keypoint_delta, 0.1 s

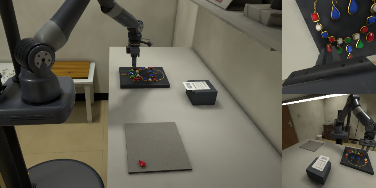R -15 555 1243, 0 100 1, 10 1 -99, 21. Base. Camera 1428, 2 51 86, 100 -4 0

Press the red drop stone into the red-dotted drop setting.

R500487492499499505500499496 B500500500
